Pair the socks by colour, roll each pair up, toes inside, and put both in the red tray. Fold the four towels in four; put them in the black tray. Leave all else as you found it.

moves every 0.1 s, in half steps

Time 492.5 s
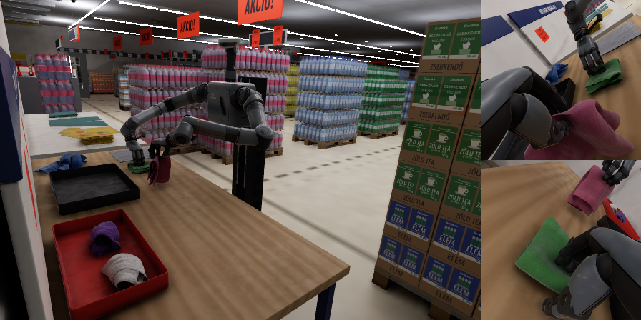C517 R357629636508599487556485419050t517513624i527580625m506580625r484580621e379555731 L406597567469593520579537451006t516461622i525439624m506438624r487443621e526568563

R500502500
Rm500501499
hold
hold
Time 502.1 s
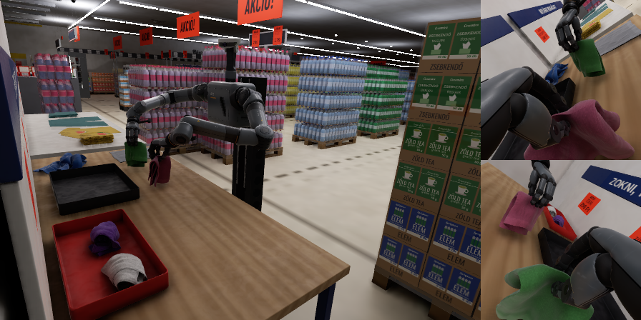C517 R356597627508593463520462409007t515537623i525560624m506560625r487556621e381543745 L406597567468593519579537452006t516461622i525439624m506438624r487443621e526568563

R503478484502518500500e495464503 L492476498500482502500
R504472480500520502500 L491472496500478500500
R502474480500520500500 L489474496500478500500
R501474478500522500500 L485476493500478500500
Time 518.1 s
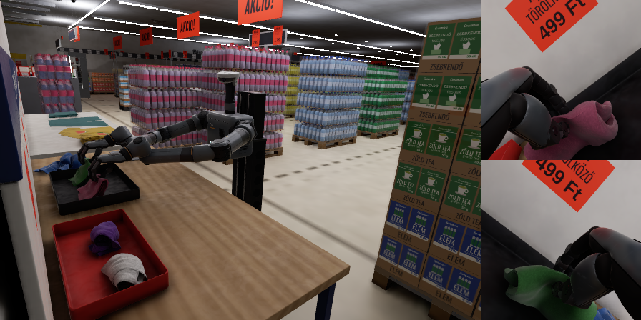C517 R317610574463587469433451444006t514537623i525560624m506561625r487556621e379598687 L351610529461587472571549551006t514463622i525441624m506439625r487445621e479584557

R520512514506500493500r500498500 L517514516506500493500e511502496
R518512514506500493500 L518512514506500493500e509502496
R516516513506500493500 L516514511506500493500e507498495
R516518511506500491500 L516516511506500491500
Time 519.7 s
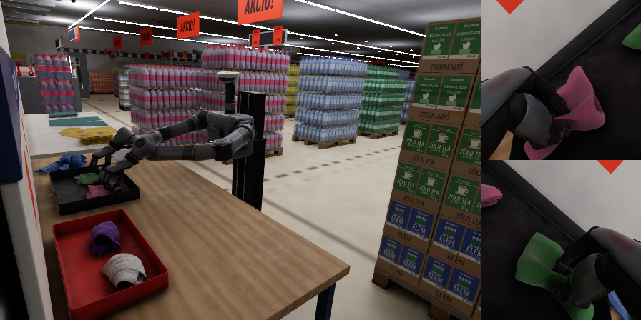C517 R328624582485598487425480437006t515536623i525558624m506559625r487554621e378599690 L362624538484598488579520558006t514464623i524442624m506440624r487445621e481583556

R504512503505500495500 L502512502505500495500
R502510500505500495500t504516495 L502510500505500495500
R500506500503500496500m500494498 L500506500503500496500
Rr500498500 Lr500501500
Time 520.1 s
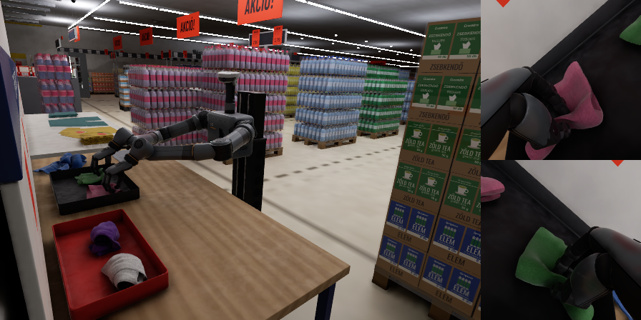C517 R328626582488599490424484437006t514535624i524557624m506558625r487554621e378598689 L362626538487599491580516558006t514464623i524442624m506440624r487445621e480583557

Rt504517494
Rt504518494i499492497
R498502500
R493502494r500499499 L493502494
R486502489 L486502489498498500500
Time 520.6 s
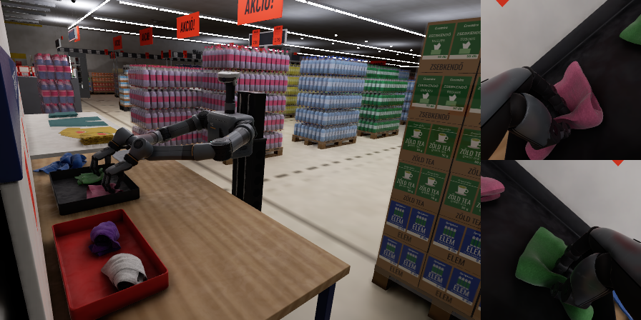C517 R328626582488599490424484437006t514535624i524557624m506558625r487553622e378598688 L362626538487599491580516558006t514464623i524443624m506440624r487446621e479583557

R482502486500502502500 L483504484498498502500
R480502486 L481504484
R480502486498502502500 L481502484500498502500
R480502486 L482502486
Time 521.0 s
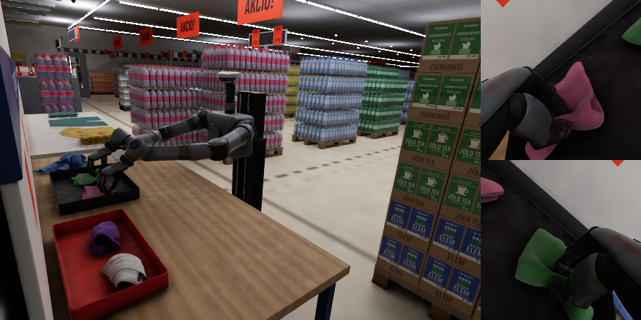C517 R324626579487599489424483438006t514535624i524557624m506558625r487553621e380597684 L358626534486599490579517559006t514464623i524443624m506440624r487446621e475583559

R480502486497502504500 L480504486498500502500
R481502484 L480502486497500504500
R481502484 L480502486497498504500
R481502484498500502500 L481502484
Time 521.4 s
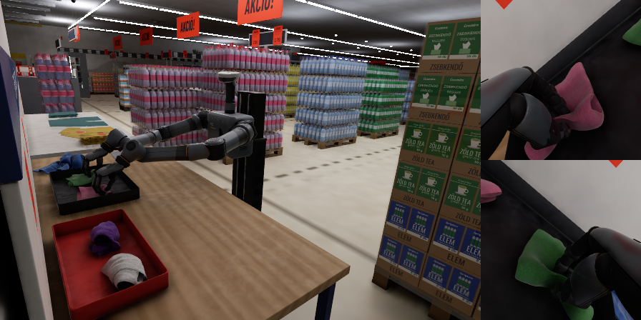C517 R320626576485598488423481438006t514535624i524557624m506558625r487553621e381595680 L354626532485598488578520559006t514464623i524443624m506440624r487446621e472584561

R479502483497502504500 L481504484498498502500
R477502483497502504500 L481502484497498504500
R479502483497500504500 L480502486
R479502483497502504500 L481502484497500504500
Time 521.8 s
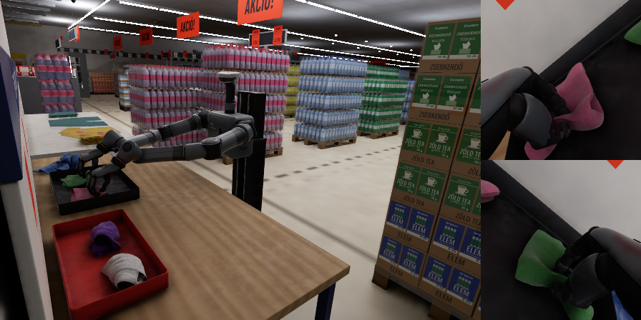C517 R315626572483598487424478439006t514535623i524557624m506558625r487553621e383593674 L350626528483598487577521560006t514464623i524443624m506440624r487446621e467584564

R477502483497502504500 L479502485497500504500
R479502483 L480502486497498504500
R486502489 L488502489
R495500497500500502500m500494497
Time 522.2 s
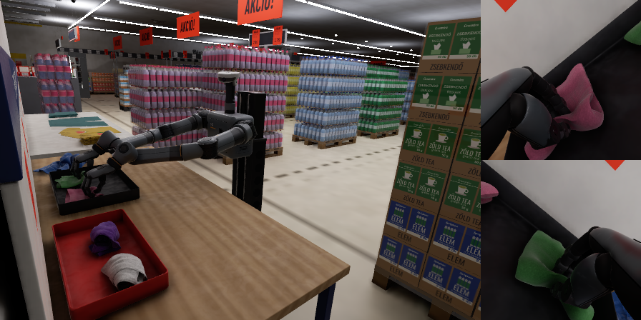C517 R311626569482597486423477440006t514535623i524557624m506558625r487553621e387589667 L346626525481597485577524560006t514464623i524442624m506440624r487446621e463585567

hold
hold
hold
hold
R500502498
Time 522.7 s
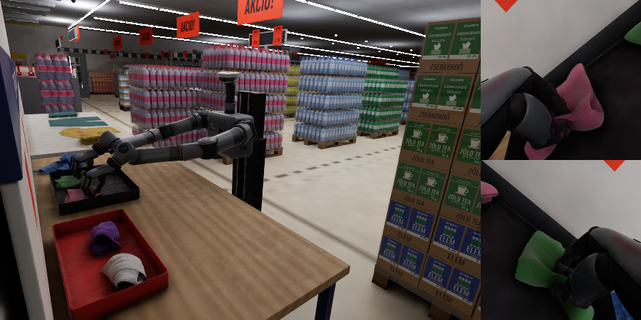C517 R311626569481597485424476440006t514535623i524558624m506558625r487553621e387590668 L346626525481597485577524560006t514464623i524442624m506440624r487446621e463585567

R500504498
hold
hold
R500502500t504516495i499493498 L500502500
R502502502498500502500t503509498i500497499m500497499r500502500 L500502500500500502500e505494495
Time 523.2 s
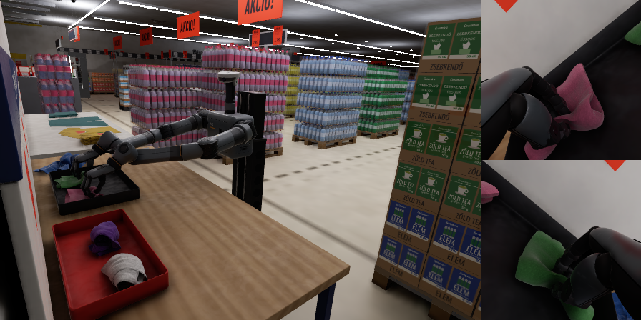C517 R311626569481597485424476440006t514535623i524558624m506558625r487553621e387590668 L346626525481597485577524560006t514464623i524442624m506440624r487446621e463585567

Rt503501500i500501500m500500499r499506500 L502502502t504490497i500505499m500504499r500499500
R502502502t502498500i500502500m500502499r499507500 Lt503499500i500499500m500500499r499494500
Rt502496500i500504500m500504499r499508500 L502502502t503504501i500496501m500498500r499492500
R502502502t502499499i500502500m500502499r500503500 L504500503t503504501
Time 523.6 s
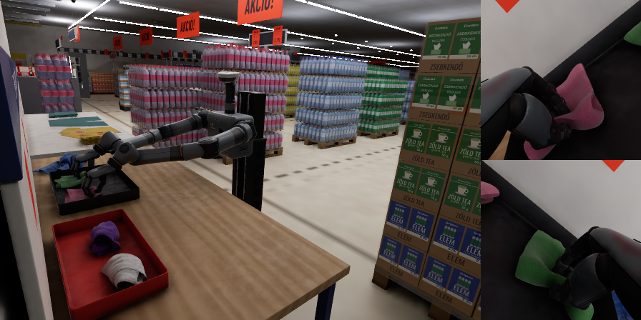C517 R312626570480597484424475440012t516532624i525561625m506561624r486560621e386591670 L347626526480597485576525560010t515466623i525440624m506439624r486441621e464584566

R504500503t502495499i501506500m500505500r500505500 L504500503t502507500i501494500m500496500r499494500
R504500503t501497499i500504500m500502500r500502500 L504500503t501504500i500496500m500498500r500498500
R504500501t501493499i501508499m500505500r499506500 Lt501508500i501492500m500493500r499494500
R504498501t500497500i500503500m500503500r500504500 L504498503t500502500i500496500m500498500r500497500
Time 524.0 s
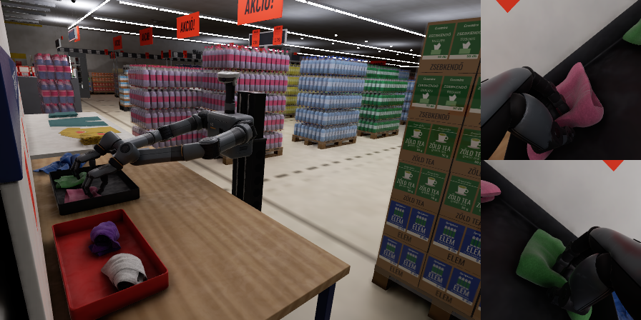C517 R312626570480597485424475440021t518528623i525566624m506565624r486565621e385592671 L347626526480597484576525560021t517472624i525435625m506435624r486436621e465584565

R505496503502500498500t499495500i500505500m500506500r499506500 L504498503502500498500t500505500i501494500m500494500r499493500
R505496505503500496500t499497501 L505496503503500496500t499501500i500499500m500498500r500497500
R504496503503500496500t499495500i500505500m500506500r499506500 L505496505503500495500t499506500i500495500m500494500r499494500
R504496503503500496500t500497500i500502500m500503500r500503500 L503496505t500502500i500499500m500498500r500498500
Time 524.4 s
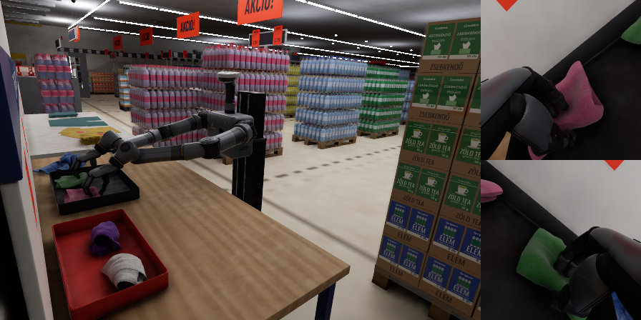C517 R313626571482597486423477440032t517523623i526571624m506571624r485571621e385592671 L349626527483597486577522560030t517476624i526430625m506430624r485430621e466583565

R505494503503500496500t500494500i501505500m500506500r499506500 L503494505503500496500t500507500i501493500m500493500r499493500
R505494505t500497500i500502500m500502500r500502500 L505492503t500502500i500499500m500499500r500499500
R505488505t500496500i500504500m500504500r500504500 L505488503t500505500i500495500m500495500r500495500
R507484506 L507486506500500502500t500502500i500499500m500499500r500499500
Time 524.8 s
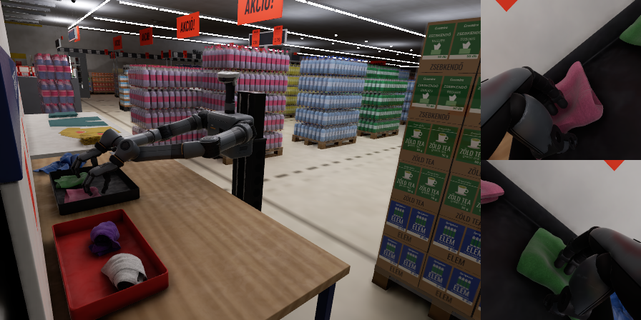C517 R314624572484598487423479440040t517518623i526575625m506575624r485575621e384591672 L350624528484598487577520560039t517481624i526426625m506425625r485425621e466582564

R507476506497500504500t500498500 L507476506497500504500t500503500i500497500m500497500r500497500
R507468506497500505500t500498500i500502500m500502500r500502500e485494523 L507468506495500505500
R507460507497500505500 L507460506495500505500t500502500i500498500m500498500r500498500
R509454506494500507500 L509454506494500507500t500502500i500498500r500498500
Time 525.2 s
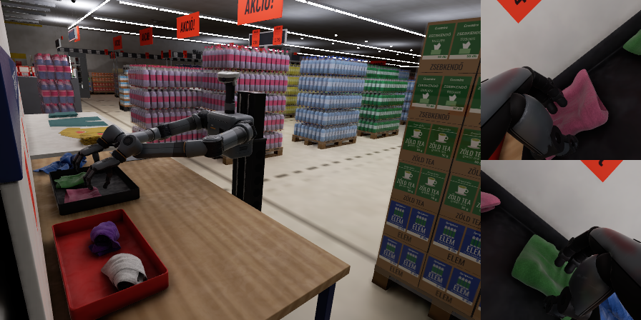C517 R316617573480597485424475440045t517516623i526578625m506578624r485578621e381590677 L351617529481597484576525559044t517483624i526423625m506423625r485423621e470580562

R509452506492500509500i500501500r500501500 L509450506494500509500m500499500
R509452506492500509500 L509452506494500509500
R505470503 L505470505
hold
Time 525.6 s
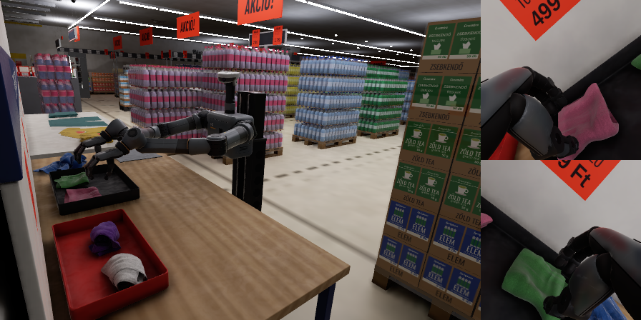C517 R317608574475595480425468442046t517516623i526578625m506578624r485579621e379590681 L353608530475595480575532559047t517485624i526422625m506422625r485421621e474578559

L498500500
hold
hold
hold
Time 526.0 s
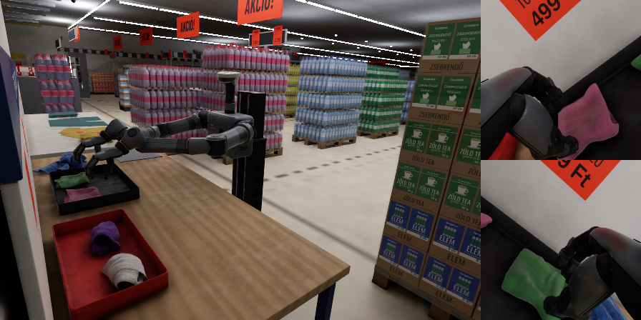C517 R317608574475595481425469442046t517516623i526578625m506578624r485579621e379590681 L352608530475595481575531559047t517485624i526422625m506422625r485421621e474578559

R502498502
L502498500
R500498500 L502498502
hold
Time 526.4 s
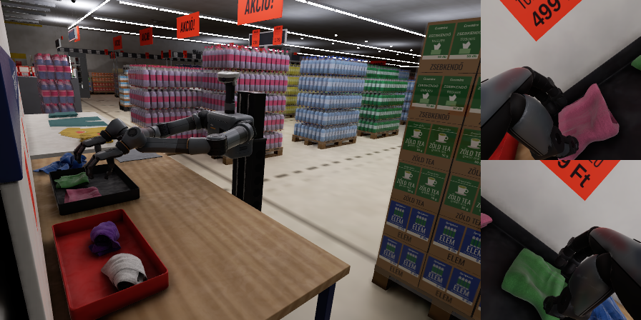C517 R317608574475595481425469442046t517516623i526578625m506578624r485579621e379590681 L353608530475595481575531559047t517485624i526422625m506422625r485421621e474578559

hold
hold
R510490522503494496500 L508490510500504498500
R520478543505488495500 L518480520503506495500
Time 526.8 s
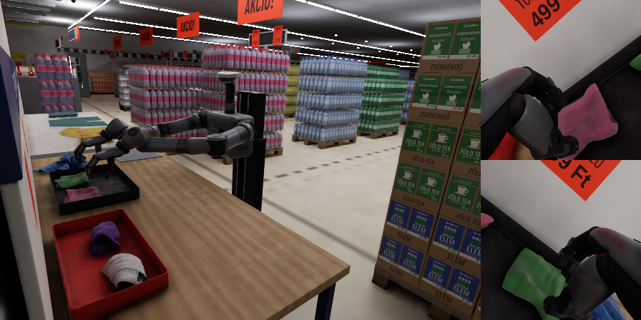C517 R318607575477595481426470440046t517516623i526578625m506578624r485579621e378590683 L353607531476595481576531558047t517485624i526422625m506422625r485421621e475578559

R522472552506486493500 L521472527505508495500e517478489
R522474550506486491500i500499500r500499500 L521474527505508495500i500501500r500501500e517478489
R523476548508486491500 L521476525506506493500e514478491
R523478546507486493500 L520478522506506493500
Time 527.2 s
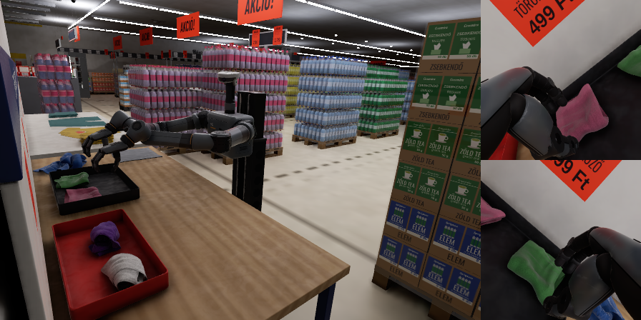C517 R323602586483597483431476431046t517516623i526578625m506578624r485578621e374590694 L358602537479597486580525555046t517485624i526422625m506422625r485422621e478574556

R521474547507486493500 L519474524504508493500
R522476550507486493500t500501500 L521476527504508493500t500499500
R523474548507488493500m500499500 L521474525506508493500m500501500
R522478543507488493500 L518478522506506493500
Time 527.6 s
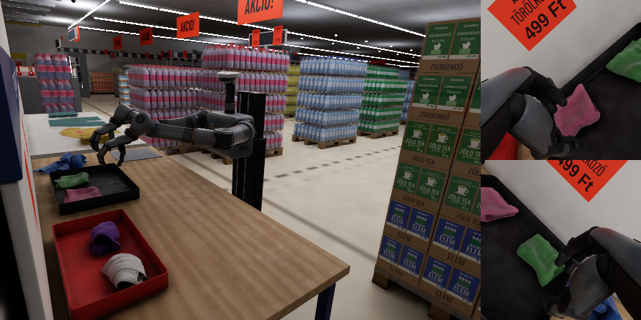C517 R328596597489599487438483424045t517516623i526578625m506578624r485578621e372588703 L363597543483598490584519550046t517484624i526422625m506422625r485422621e481570555

R513486527505492495500 L511486515503504496500
hold
hold
hold
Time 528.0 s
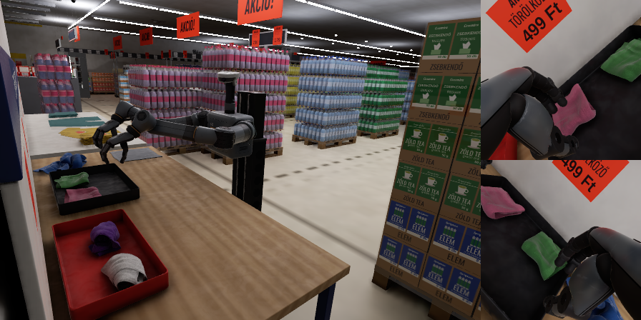C517 R330595601491599489440486421045t517516623i526578625m506577624r485578621e372587705 L364595545485598491585518549045t517484624i526422625m506422625r485422621e482569555

hold
L500498500
B503500496
B511500483
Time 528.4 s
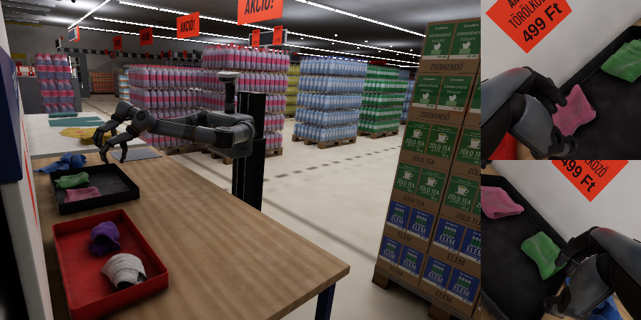C517 R329594601491599489440486422045t517516623i526578625m506577624r485578621e372587705 L363594545485598491586518549045t517484624i526422625m506422625r485422621e482569555

B523499465
R491506502 L491506502 B533498448
B539498439
L493502505 B542497436
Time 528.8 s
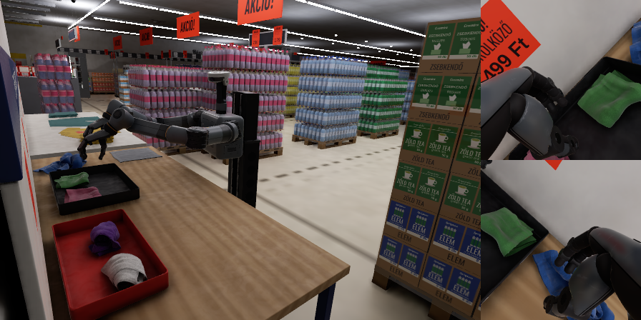C517 R305595621490599490428486432045t517516623i526578625m506577624r485578621e366587715 L329595560484598494592517534045t517484624i526422625m506422625r485422621e453569551

R502498502 B541498439
B535498448
B526499463
R505496497 L507496497 B515499479
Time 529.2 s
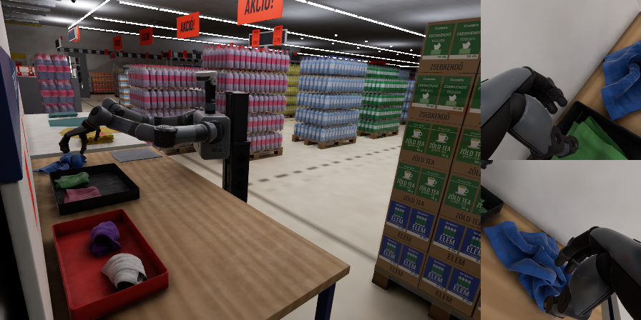C517 R286596642489599492419486444045t517516623i526578625m506577624r485578621e360587728 L301595578483599496596517520045t517484624i526422625m506422625r485422621e419569551

hold
R509494496 L509496494
R507494497
hold
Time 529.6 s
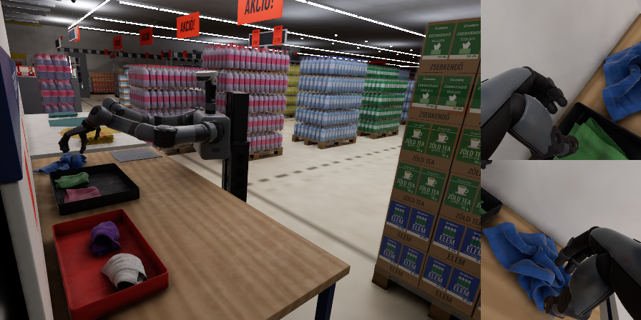C517 R288594641488599492419486443045t517516623i526578625m506577624r485578621e359587728 L303595577483598497596518520045t517484624i526422625m506423625r485422621e418569551

hold
hold
hold
hold
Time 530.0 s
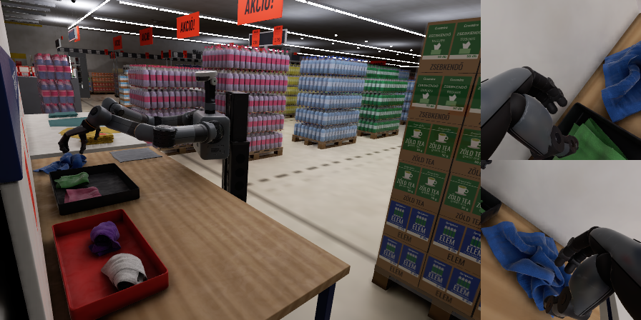C517 R287595641488599492419486444045t517516623i526578625m506577624r485578621e359587728 L302595577483598497596517520045t517484624i526422625m506423625r485422621e418569551

hold
hold
R491508514500492500500t500502500i500499500r500499500 L488510510500504498500
R482518529500484500500t500506500i500497500m500499500r500498500 L478522518501510496500
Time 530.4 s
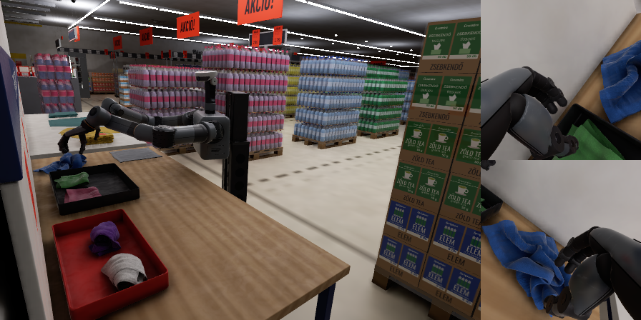C517 R286596643489599492421486440044t517517623i526577625m506577624r485578621e360587729 L300596578484599497597516518045t517484624i526422625m506422625r485422621e417570551

R478522538500482498500t500502500i500499500 L473528523501510496500
R478522536500482498500t500506500i500497500m500498500 L473526523501510496500
R479520534500482498500t500498500i500499500 L473524521501510496500
R479520534500482500500t500499500m500498500r500499500 L474524519501510496500t500499500i500501500r500501500
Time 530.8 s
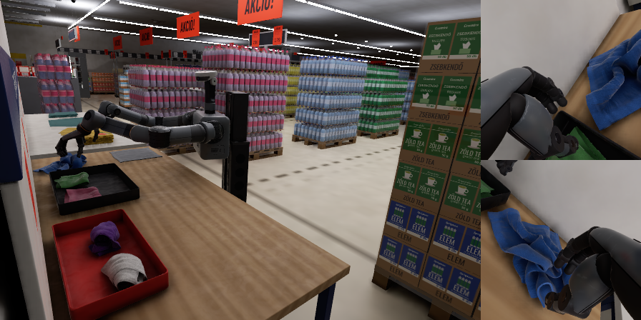C517 R281601651491599491430487430038t517520623i526575625m506576624r485576621e361588732 L294602583487599499599513510045t517484624i526422625m506422625r485422621e411572557

R479520534500482500500 L473526521499512496500
R478522536502482498500i500499500r500498500 L473526521499512496500
R478522536502482498500t500503500i500498500 L473526521501510496500
R479520534500482500500t500501500m500499500r500498500 L473526521501510496500t500499500
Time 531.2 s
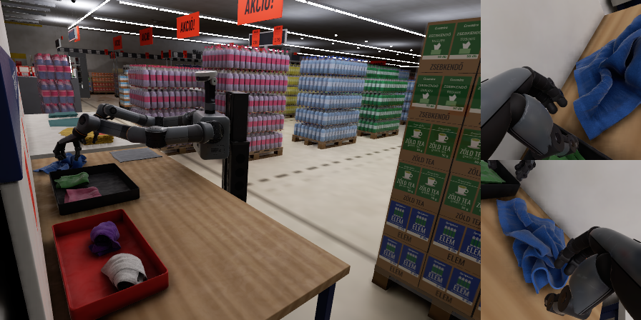C517 R276606659493599491440488421037t517520623i526573625m506575624r485574621e361588733 L288608588491600500600509502044t517483624i526423625m506422625r485423621e405573564

R479520534500482500500t500504500i500498500 L475524521499510496500m500501500
R479520534502482498500t500501500i500499500m500498500 L475524521499510496500
R479520534502482498500t500502500i500499500m500499500r500499500 L473524521501510496500
R481518531502484500500t500499500i500501500 L474524519500510498500
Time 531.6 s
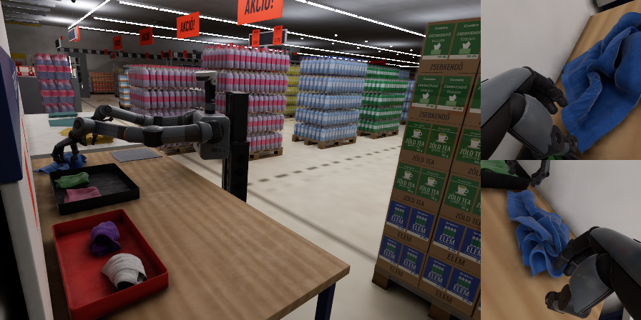C517 R271610666495599491452489413034t517522623i526572624m506573624r485573621e361588732 L283614593494600501600506494043t517483624i526423625m506423625r485423621e399575573

R488512520500490500500i500501500 L485514511
hold
L500498498500500500500
hold
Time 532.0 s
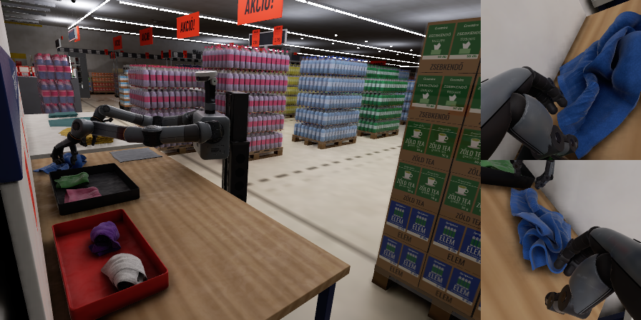C517 R270611668495599490454489412035t517521623i526573625m506573624r485573621e360587730 L282615594495600501600505492043t517483624i526423625m506423625r485423621e397575577

Ri500499500
hold
hold
R509510494493512505500t500502500 L500506500500500498500
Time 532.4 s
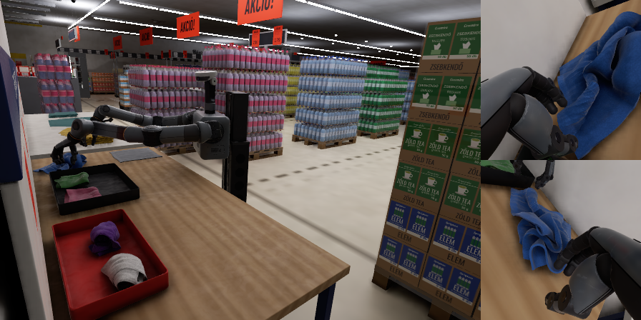C517 R270611668495599490453488412035t517521623i526572624m506573624r485573621e360587730 L281615594495600501600505492043t517483624i526423625m506423625r485423621e397575577

R519520488486522509500t501506500i500497500m500499500r500499500 L498514500
R521526488481524512500t500501500i500499500m500500501 L498516502498500498500
R519522486481524512500t500506499i500497500m500498500r500499500 L498516502499500496500
R520522484483522511500t500498500i500501500r500499500e532534541 L498516500
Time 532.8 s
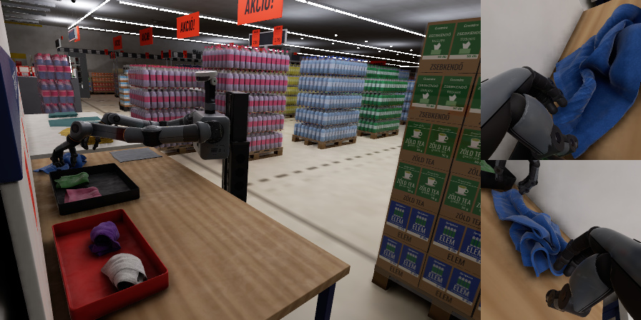C517 R274616664483596479440473425029t517525623i526570624m506572625r485572621e367597741 L281619594498600500600502492043t517483624i526423625m506423625r485423621e396576580

R517522485485520511500m500499500r500499500 L498516500500500498500
R517522487487518512500t500497501i500501500m500499500 L498516498498500498500
R515520489489516512500m500501500r500499500 L498514502498500498500
R510518490492514511500t500504500i500498500m500499500 L498514502
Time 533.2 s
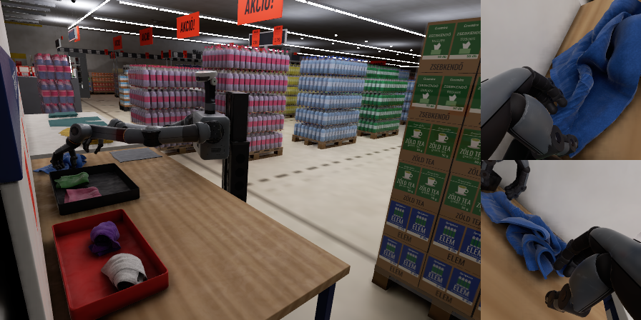C517 R277621661472592473433461436032t517523624i526571625m506571624r485571621e373604747 L280622594499600500600501492043t517483624i526423625m506423625r485423621e395577583

R510516492492512509500t500501500m500498500r500499500 L498514500
R507514493493508507500t500504499m500498500 L500514500500500498500
R505514495495504505500t500506499i500498500m500498500 L500514500
R501514494497502504500t500504499 L500514500
